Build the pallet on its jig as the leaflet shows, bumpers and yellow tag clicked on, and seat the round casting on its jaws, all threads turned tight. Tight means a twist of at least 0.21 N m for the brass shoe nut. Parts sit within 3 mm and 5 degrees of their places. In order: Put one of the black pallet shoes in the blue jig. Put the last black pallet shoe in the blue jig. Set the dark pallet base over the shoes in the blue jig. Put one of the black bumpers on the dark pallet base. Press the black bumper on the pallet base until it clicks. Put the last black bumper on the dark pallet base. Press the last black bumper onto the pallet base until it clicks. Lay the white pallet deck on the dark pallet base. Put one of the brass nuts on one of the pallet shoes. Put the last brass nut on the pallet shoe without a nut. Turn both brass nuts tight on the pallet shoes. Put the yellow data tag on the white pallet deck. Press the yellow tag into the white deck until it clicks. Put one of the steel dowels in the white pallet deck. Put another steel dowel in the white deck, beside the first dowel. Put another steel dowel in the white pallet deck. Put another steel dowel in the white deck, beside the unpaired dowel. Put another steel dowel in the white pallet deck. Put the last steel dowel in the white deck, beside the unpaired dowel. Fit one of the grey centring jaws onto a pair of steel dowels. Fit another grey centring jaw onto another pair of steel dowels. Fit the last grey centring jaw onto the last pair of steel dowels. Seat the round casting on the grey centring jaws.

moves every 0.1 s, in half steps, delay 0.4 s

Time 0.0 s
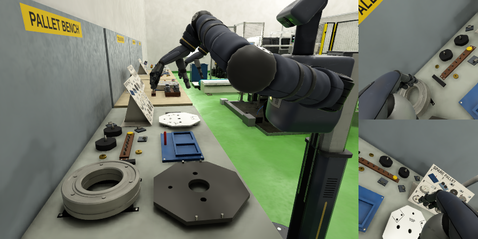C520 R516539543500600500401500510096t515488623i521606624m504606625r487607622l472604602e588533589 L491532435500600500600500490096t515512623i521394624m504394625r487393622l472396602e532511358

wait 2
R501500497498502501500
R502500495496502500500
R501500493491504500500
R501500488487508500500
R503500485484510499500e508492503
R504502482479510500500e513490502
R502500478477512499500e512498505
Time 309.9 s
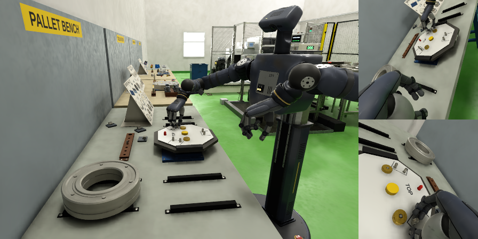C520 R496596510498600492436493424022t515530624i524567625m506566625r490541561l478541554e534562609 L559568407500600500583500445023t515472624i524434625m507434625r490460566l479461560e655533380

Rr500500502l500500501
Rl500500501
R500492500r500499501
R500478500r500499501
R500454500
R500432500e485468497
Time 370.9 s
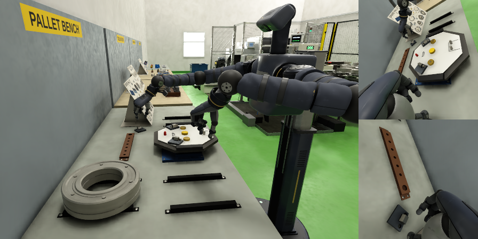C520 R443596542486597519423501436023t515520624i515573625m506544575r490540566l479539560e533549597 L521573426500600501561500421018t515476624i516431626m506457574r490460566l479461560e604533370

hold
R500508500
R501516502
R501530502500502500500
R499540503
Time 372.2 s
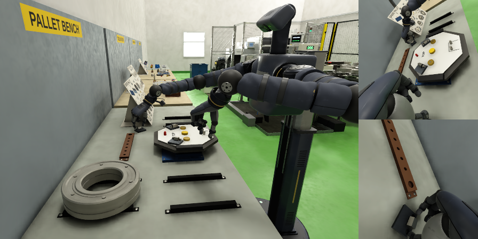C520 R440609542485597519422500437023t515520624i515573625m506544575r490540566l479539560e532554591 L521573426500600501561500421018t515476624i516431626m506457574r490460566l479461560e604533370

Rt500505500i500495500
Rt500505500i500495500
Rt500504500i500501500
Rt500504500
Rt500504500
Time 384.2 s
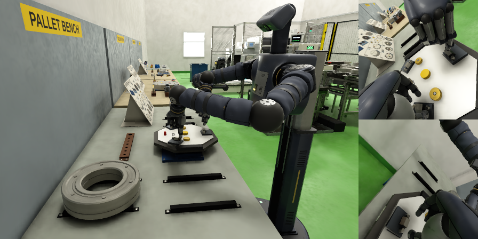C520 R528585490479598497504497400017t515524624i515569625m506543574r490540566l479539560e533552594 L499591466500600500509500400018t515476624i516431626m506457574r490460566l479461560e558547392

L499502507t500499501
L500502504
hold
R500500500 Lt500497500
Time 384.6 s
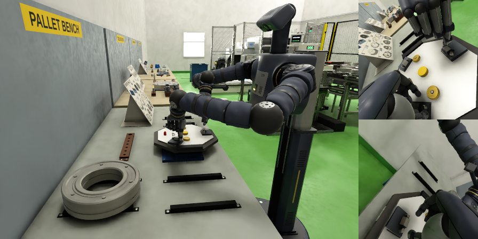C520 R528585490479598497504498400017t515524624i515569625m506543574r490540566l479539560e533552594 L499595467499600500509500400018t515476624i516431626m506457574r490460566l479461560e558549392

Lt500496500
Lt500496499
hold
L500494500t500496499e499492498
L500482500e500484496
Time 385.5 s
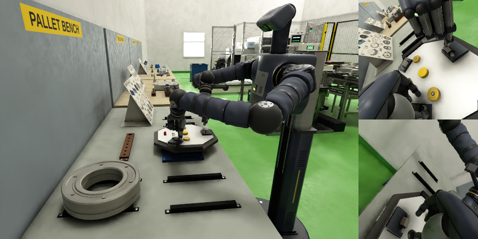C520 R528585490479598497504498400017t515524624i515569625m506543574r490540566l479539560e533552594 L499594468499600499509499400017t515475624i516431626m506457574r490460566l479461560e558548393

hold
hold
hold
R500494500 L500492500
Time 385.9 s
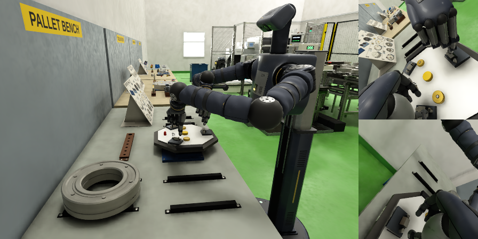C520 R528585490479598497504497400017t515524624i515569625m506543574r490540566l479539560e533552594 L499588468499600500509500400016t515475624i516431626m506457574r490460566l479461560e557545392

R500488500 L500480500
R500488500 L498458501
R502490499 L501442502
L501440502
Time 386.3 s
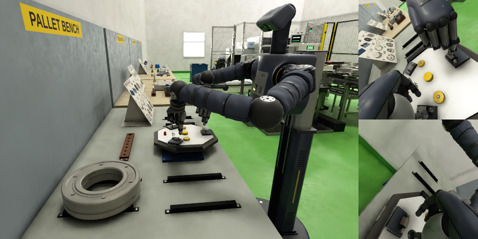C520 R528585490479598497504498400017t515524624i515569625m506543574r490540566l479539560e533552594 L499587467499600500509500400017t515476624i516431626m506457574r490460566l479461560e557545392

R501498502 L500450500
L500468500
L500486500
L500496500
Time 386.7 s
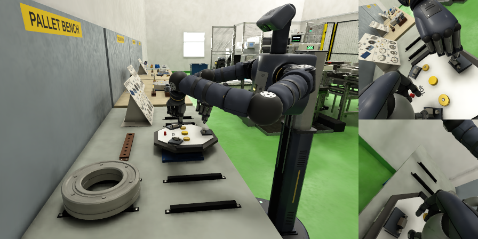C520 R528582490479598497504497400017t515524624i515569625m506543574r490540566l479539560e532550594 L499577467499600500509500400017t515476624i516431626m506457574r490460566l479461560e557542392

hold
hold
B503500502
B511500507
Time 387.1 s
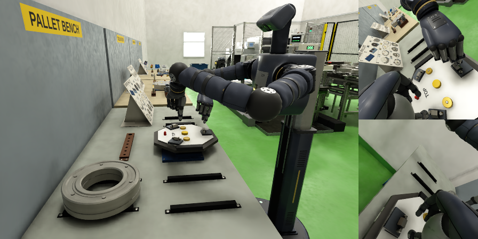C520 R528582490479598497504497400017t515524624i515569625m506543574r490540566l479539560e532550594 L499571467499600500509500400017t515476624i516431626m506457574r490460566l479461560e556539392

B524500515
B536501523
R491504496 B546501529
L494504497 B553501534
B559502538
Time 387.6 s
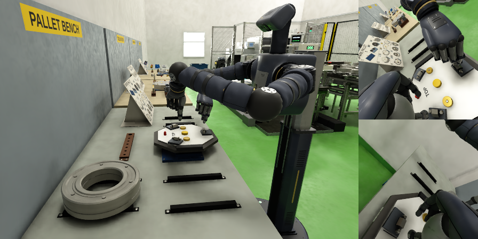C520 R527582490479598496505497400017t515524624i515569625m506543574r490540566l479539560e529550593 L498570466499600500510500401017t515476624i516431626m506457574r490460566l479461560e555539392

L501498497 B562502541
B562502540
B560502539
B555502537
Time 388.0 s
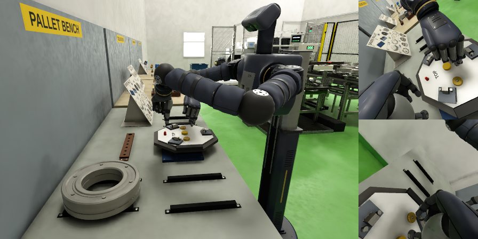C520 R509582479480598495514497401017t515524624i515569625m506543574r490540566l479539560e503550582 L482571453499600500519500402017t515476624i516431626m506457574r490460566l479461560e546539384

B547502531
B538501524
B527501516
R503498505 L504498507 B514500509
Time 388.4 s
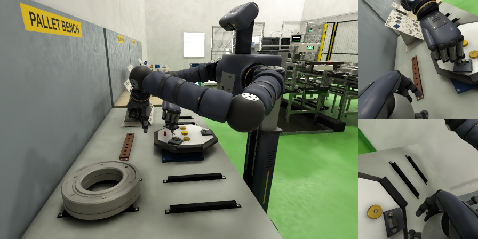C520 R487583461481598492526497403017t515524624i515569625m506543574r490540566l479539560e468550563 L463571432499600500531500405017t515476624i516431626m506457574r490460566l479461560e536539372

hold
hold
hold
L499500498
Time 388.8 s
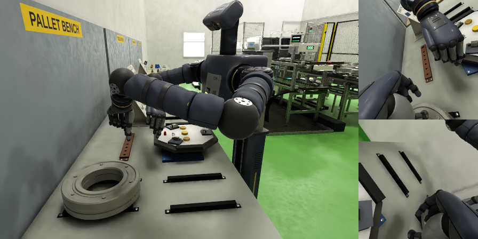C520 R474583448481598491533498406017t515524624i515569625m506543574r490540566l479539560e447550549 L452571417500600500538500408017t515476624i516431626m506457574r490460566l479461560e530539363

hold
hold
hold
hold
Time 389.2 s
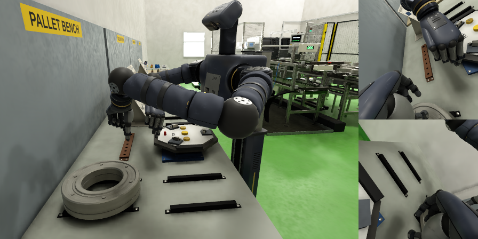C520 R474582448481598491534497406017t515524624i515569625m506543574r490540566l479539560e446550548 L452570418499600499538500408017t515476624i516431626m506457574r490460566l479461560e529539363

hold
hold
Lt500501501i499498500m500500501
Lt500509502i500489502m499499512
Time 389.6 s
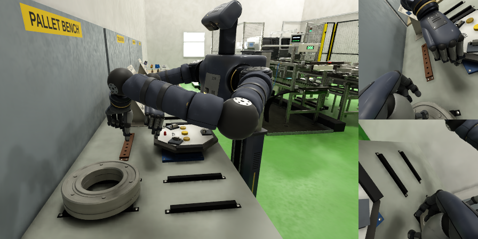C520 R473582448481598491534497406017t515524624i515569625m506543574r490540566l479539560e446550548 L452571417499600500539500408017t515476624i516431626m506457574r490460566l479461560e529539363

Lt500521502i502479502m499487534
Lt500530499i505472499m498456547
Lt500528497i505476497m500442538
Li506484497m501456517
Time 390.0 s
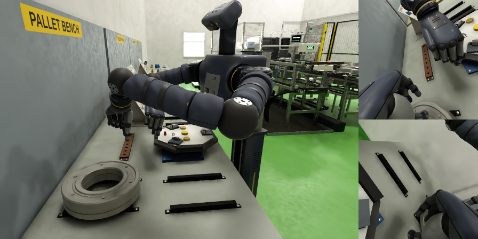C520 R473583448481598491534498406017t515524624i515569625m506543574r490540566l479539560e446550548 L452571417499600500539500408018t515476624i515430626m506457574r490460566l479461560e529539363

Lm502474502
hold
hold
Lm500498500
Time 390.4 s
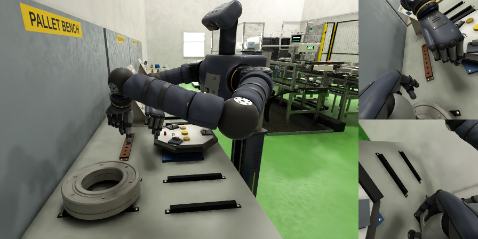C520 R473582448481598491534497406017t515524624i515569625m506543574r490540566l479539560e446550548 L452571417499600499539500408079t515504625i519402626m505420623r490460566l479461560e529539363

hold
Rt500499500i500502501m500500501
Rt500492502i501511502m499501512
Rt500479502i501522502m498513534
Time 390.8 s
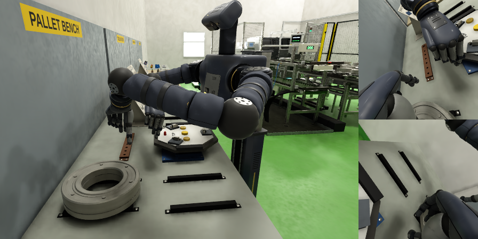C520 R473582448481598491534497406017t515524624i515569625m506543574r490540566l479539560e446550548 L452571417499600500539500408096t515512623i523396625m506394625r490460566l479461560e529539363

Rt500469499i505529499m498542547
Rt500472496i504523497m500554538
Rt500482497i507515497m502549518
Rt500492498m502528502
Rm501512499
hold
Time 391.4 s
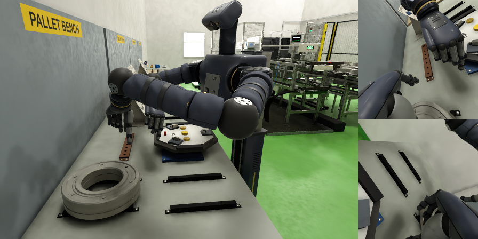C520 R473582448481598491534497406053t515505627i517591627m505555608r490540566l479539560e446550548 L452571417499600500539500408096t515512623i523396625m506394626r490460566l479461560e529539363

L504500495t500492502i500505501m500505500
L512502489i500505501
L524508476t500493501i501503500
L538512460i501498499m500504500
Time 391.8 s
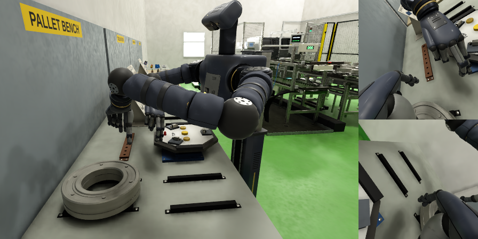C520 R473582448481598491534497406096t515488623i524606624m506605625r490540566l479539560e446550548 L452571417499600500539500408096t515512623i523396625m506394626r490460566l479461560e529539363

R496500497t500509501i500495501m500495500 L545518440500502500500i501496498m500504500
R488502490 L545526422t500501500i500494498m500499500
R472504481501500497500t500507501i500493501m500495500 L530532412502504499500t500492501i500496499m500503500r500500499l500500499
R454506468502500495500m500495500 L506536404t500499500i500494498m500501500r499500500l501500500e526504493
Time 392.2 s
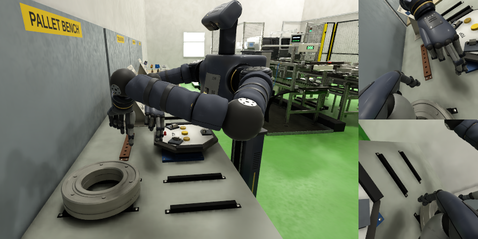C520 R473582448481598491534497406096t515488623i524606624m506606625r490540566l479539560e446550548 L455572414499600499539500408088t515505625i523405627m506398625r490460566l479461560e532539361

R434506456503500494500t500505501m500497500r500500499l500500499 L479538407499502498500t500501500i500497499
R418508448504500491500t500500501i500499500m500497500r500501500 L452536417499502498500t500504499i500497498
R411510443505500488500t500499500 L433534433
R408510440505500488500r500500501l501500500 L424528450497502499500i501496498
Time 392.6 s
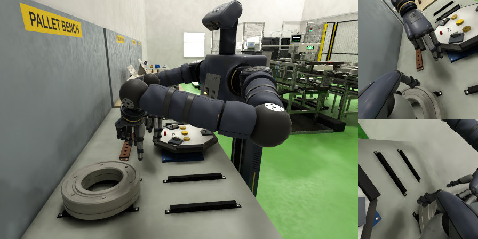C520 R470583446482598491534498406089t515496624i524600625m506601625r490540566l479539560e446550547 L464577398499600500537500407086t515503625i523404627m506400626r490460566l479461559e545541357

R409510439505500488500 L430518466498502501500i501496498
R410510441505500488500 L447510480498502501500t500495501i500494499m500502500
R418508446504500491500 L466506491t501486502i500498500m500507500r500500498l500500498
R431508455503500494500 L483502498t500501500i500497498m500500499r501500500l500499500
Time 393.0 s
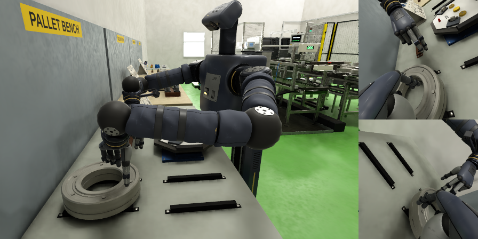C520 R454585435489599495534499406085t515497625i524597626m506598625r490540566l478539559e446550537 L455585380500600501536501407085t515503624i523404627m506402625r490460566l479461560e538543360

R451506467 Li500500499m500498500l500500501
R469502480 L500498500i500499499r500500501l500500501
R484500490501500502500 Li501497498
Li501496498
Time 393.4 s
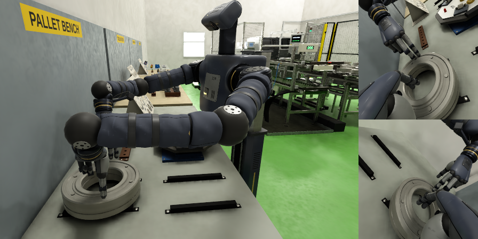C520 R435587422499600499534499406086t515496624i524597626m506597625r490540567l479539559e449549518 L443588374500600500534500406082t515499625i523401626m506405625r490460566l479461559e524544366

R498500501 Li501496498
Li500496498
Lt500494501i500494498m500503500
R500504500 L501504502t501486502i500498500m500507500r500500497l500500498
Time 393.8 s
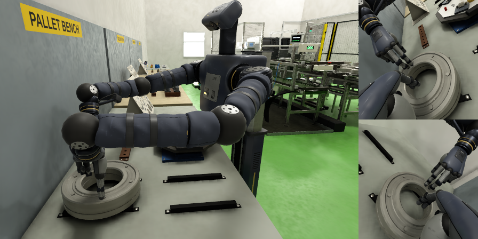C520 R427588416500600500535500406086t515496624i524597626m506597625r490540567l479539559e452546507 L443588374500600500534500406085t515503624i523405627m506403625r490460566l479461560e524544367

R501510502 L501510502t501478501i500502500m500510499l501500497
R501520502 L501520502t501484501m500507500r500500497
R501534502 L502534504t500512498i500498498m500494500r500500502l500500502e500510500
R501544502 L502544504r500500502l500500502e503512501
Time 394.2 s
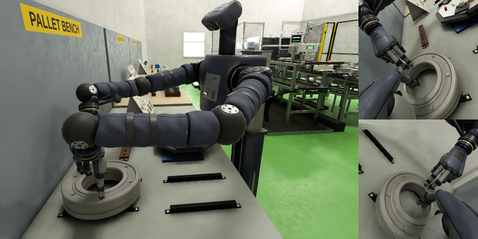C520 R427588417500600500535500406086t515496624i524597626m506597625r490540567l479539559e452546507 L443588374500600500534500406084t515503625i523405627m506403625r490460566l478461560e524544367

R501546502 L501546502t499517498m500492500
R500544500 L500544500r500500501
R500542500e506514499 L500540500
R501532502e503508501 L500532500
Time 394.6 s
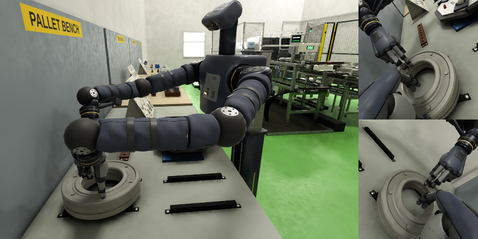C520 R427593417500600500534500406086t515496624i524597626m506597625r490540567l479539559e453548507 L443593375500600500534500406063t516487626i523407627m506411625r490460563l479461557e524545367

R501520502e501504502 L501522502
R500512500e501500502 L501510502
L500502500
R500504500500502500500
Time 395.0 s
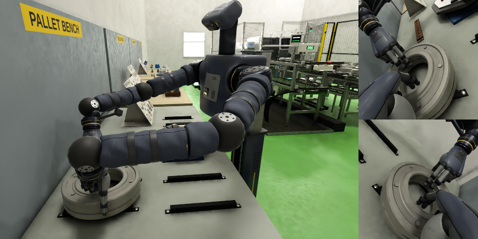C520 R427603417500600500535500406086t515496624i524597626m506597625r490540567l479539559e454552507 L443602375500600500534500406086t515503624i523403625m506403625r490460566l479461559e524549368

hold
Rt500508500i500493500m500491500 Lt500491500i500509500m500508500
Rt500512500i500489500m500488500 L500502500502500499500t500487500i500512500m500512500
Rt500511500i500489500m500488500 Lt500487500i500512500m500512500
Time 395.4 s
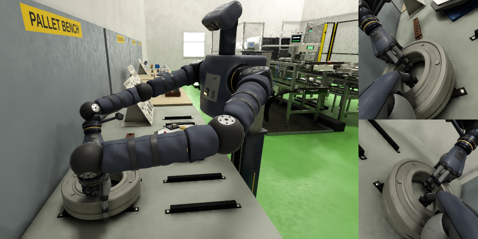C520 R427605417500600500535500406086t515496624i524597626m506597625r490540566l479539559e454553507 L443605375500600500535500406086t515503624i523403625m506403625r490460566l479461559e524551368

Rt500510500i500490500m500488500 Lt500488500i500512500m500512500
Rt500511500i500489500m500488500 Lt500489500i500512500m500512500
Rt500510500i500489500m500488500 Lt500501500i500512500m500512500
Rt500498500i500488500m500501500 Lt501494500i500503500m500502499
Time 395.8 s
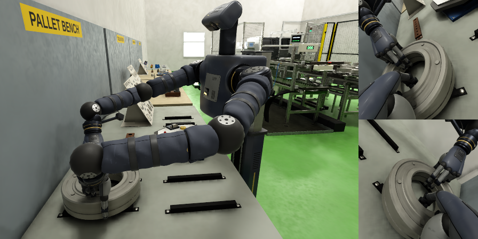C520 R427605417499600499534500406072t515503625i524591626m506590625r490540566l479539559e454553507 L443605375500600500534500406072t515496624i523410625m506409625r490460566l479461559e524551368

Rt501515498i499494499m500492498r500500498l500500499 Lt502475496i499510498m500509497r500499498l500500498
Rt502533493i499486497m500484495r500500497l500500498 Lt503456488i498517496m499516494r500500497
Rt504548485i498479495m499477492l500500497 L499502498t504453485i498521495m499520493l501500497
Rt504546485i498479495r500500497 Lt504452484i498525494m499523492r500500497l501499497
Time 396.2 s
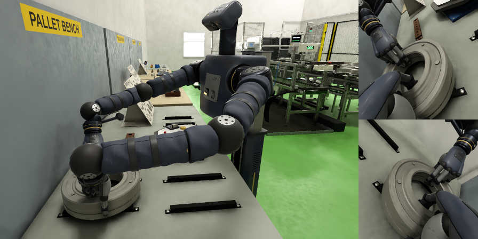C520 R427605417499600499534500406053t515512625i524580626m506580626r490540566l479539559e454553507 L443605375500600501534501406053t515489625i524421626m506421626r490460566l479461559e523551368

R499502503t505548483i498476494m499475491r500500497l501501497 Lm499524492r500500497
Rr500500497 Lr500500497l501499498
Ri498475494r500500497l501501498 Lr500500497l500500498
Rr500500497l500500498
